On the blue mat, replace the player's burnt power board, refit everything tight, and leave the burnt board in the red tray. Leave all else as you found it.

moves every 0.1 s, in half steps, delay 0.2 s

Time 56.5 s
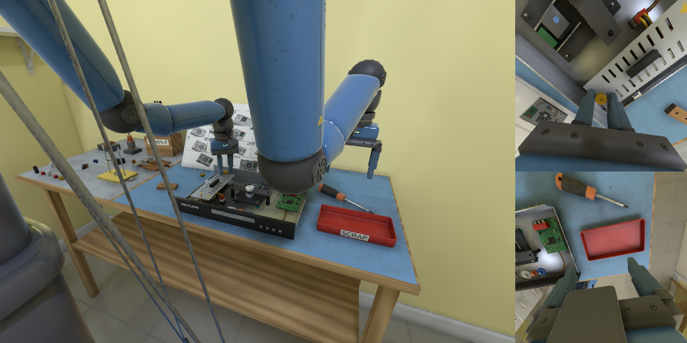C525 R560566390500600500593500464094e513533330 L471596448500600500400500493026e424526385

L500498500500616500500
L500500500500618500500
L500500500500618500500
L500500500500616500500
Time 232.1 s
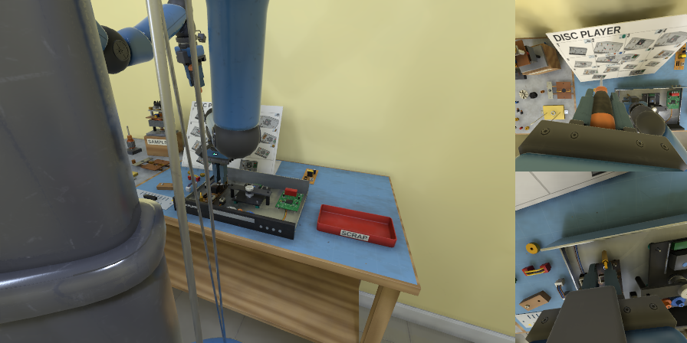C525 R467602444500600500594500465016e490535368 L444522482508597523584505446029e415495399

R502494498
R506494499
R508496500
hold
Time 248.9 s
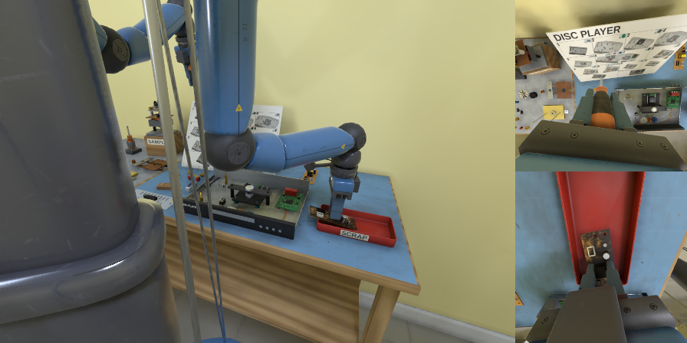C525 R557601392500600502482502402021e488535354 L444521481508597523584505446029e415495399

hold
hold
R496518499
R498508500
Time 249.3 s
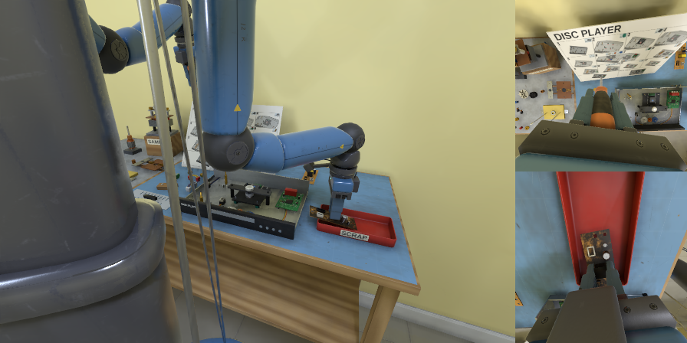C525 R557601392501600501482501402021e488535354 L444522481508597523584505446029e415495399

R500496498
R505484497
R516478493
R527484488500500498500
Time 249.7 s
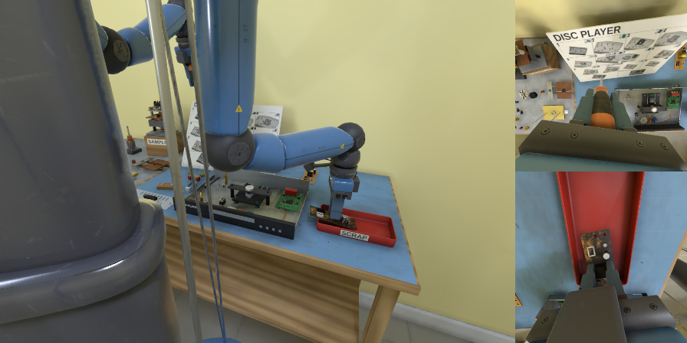C525 R557601392500600500482500402021e487535354 L445522482508597523584506446029e415495399

R534494485499500494500
R536502485497500487500
R536508487496500481500
R534510487495500476500
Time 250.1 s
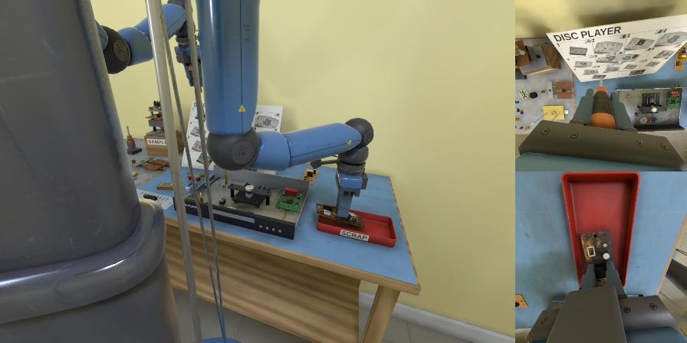C525 R564598390503600500482500402021e490535355 L444522482508597523584505446029e415495399

R527508490495498478500
R520506492498498483500
R511502494500500490500
hold
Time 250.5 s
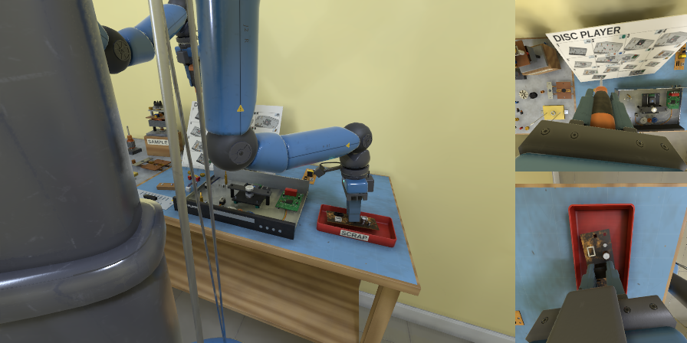C525 R570600387517599497483500401021e488535354 L445522482508597523584506446029e415495399

hold
hold
hold
hold
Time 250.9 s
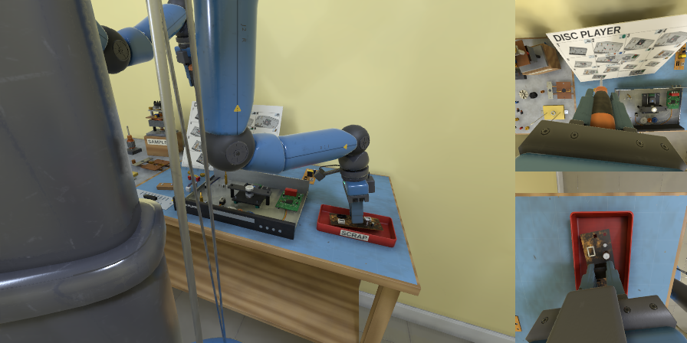C525 R571600387521598497483500401021e487535354 L445522482508597523584506446029e415495399

hold
R500506500
R500512500
R500516500
R500518500
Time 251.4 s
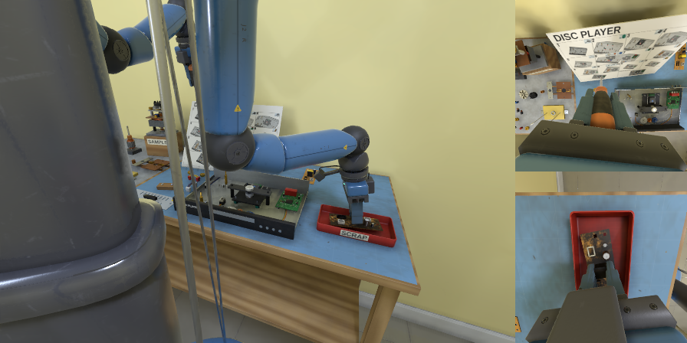C525 R571602387521598497483500401021e488535354 L444522482508597523584505446029e415495399

R500514500
R498508498
R500504498
hold
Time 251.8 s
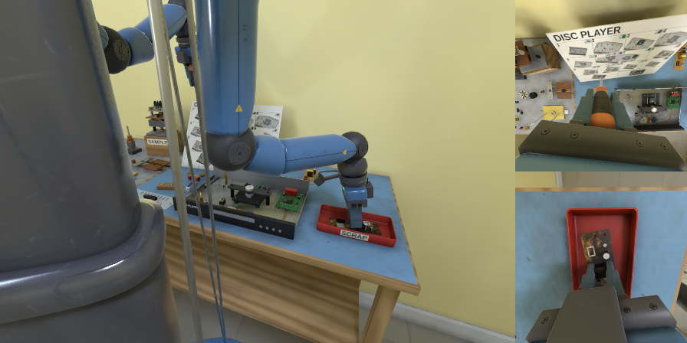C525 R572605387521598497483500401021e488535354 L445522482508597523584506446029e415495399

hold
hold
R498502500500500502515
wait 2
R500502500
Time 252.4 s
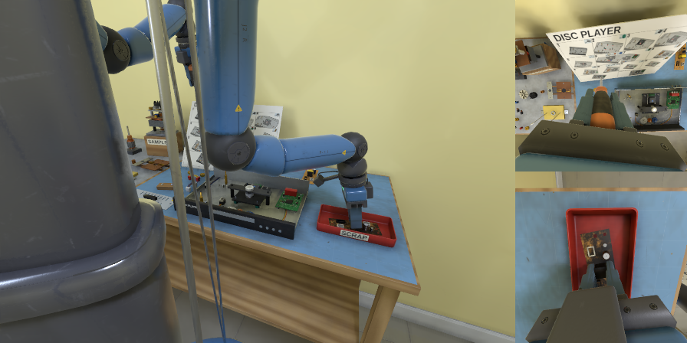C525 R571605387522598496483500401021e488535354 L444522482508597523584505446029e415495399

hold
hold
R500494500
R498482500
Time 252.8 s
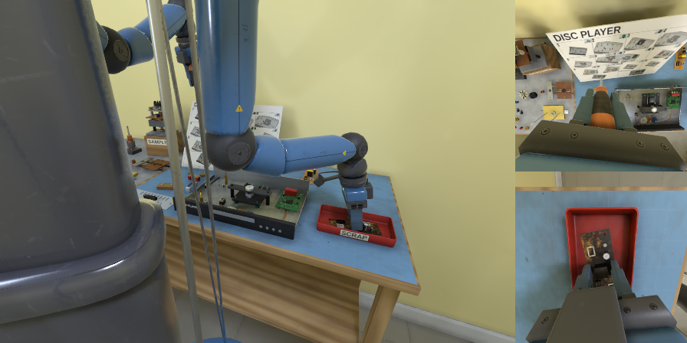C525 R572605387521598496483500401036e488535354 L445522482508597523584505446029e415495399

R497466503500498500500
R497450512500494502500
R494446536497484503500
R489456567495468505500
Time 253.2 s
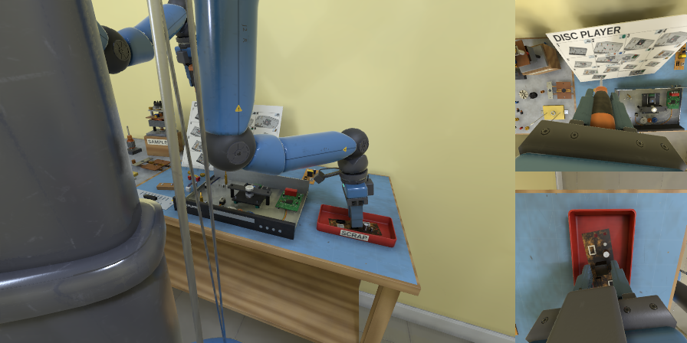C525 R571601387521598496484500401036e488535354 L445522482508597523584506446029e415495399

R485474595492456508500
R482490611492448510500
R479498620493444511500
R477502622493444511500
